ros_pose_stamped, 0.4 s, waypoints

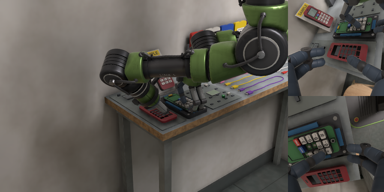R 358 103 24, 3 0 -100, -98 22 -3, 39, tips 0 -28 129, 12 28 130, -12 28 131. L 395 220 84, 55 -66 -52, -80 -24 -55, 40, tips 0 29 130, 12 -28 131, -12 -28 131. Base. Camera -349 811 534, 72 -54 -42, -61 -79 -3
right_pose: {position: {x: 0.3576, y: 0.1029, z: 0.0241}, orientation: {x: -0.626, y: 0.780, z: -0.007, w: 0.012}}
right_gripper: {position: 0.0391}
right_thumb: {thumb_x: 0.0000, thumb_y: -0.0284, thumb_z: 0.1293}
right_index: {index_x: 0.0115, index_y: 0.0278, index_z: 0.1305}
right_middle: {middle_x: -0.0115, middle_y: 0.0278, middle_z: 0.1308}
left_pose: {position: {x: 0.3953, y: 0.2204, z: 0.0838}, orientation: {x: 0.616, y: -0.616, z: 0.490, w: 0.046}}
left_gripper: {position: 0.0403}
left_thumb: {thumb_x: 0.0000, thumb_y: 0.0294, thumb_z: 0.1299}
left_index: {index_x: 0.0115, index_y: -0.0283, index_z: 0.1308}
left_middle: {middle_x: -0.0115, middle_y: -0.0278, middle_z: 0.1308}
base: {forward: 0.0000, left: 0.0000, turn_left: 0.000}

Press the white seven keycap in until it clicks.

right_pose: {position: {x: 0.3597, y: 0.1021, z: 0.0397}, orientation: {x: -0.627, y: 0.779, z: 0.001, w: 0.001}}
right_gripper: {position: 0.0418}
right_thumb: {thumb_x: 0.0000, thumb_y: -0.0305, thumb_z: 0.1309}
right_index: {index_x: 0.0115, index_y: 0.0285, index_z: 0.1303}
right_middle: {middle_x: -0.0115, middle_y: 0.0280, middle_z: 0.1307}
left_pose: {position: {x: 0.3963, y: 0.2214, z: 0.0835}, orientation: {x: 0.616, y: -0.615, z: 0.489, w: 0.047}}
left_thumb: {thumb_x: 0.0000, thumb_y: 0.0297, thumb_z: 0.1300}
left_index: {index_x: 0.0115, index_y: -0.0284, index_z: 0.1308}
left_middle: {middle_x: -0.0115, middle_y: -0.0276, middle_z: 0.1311}
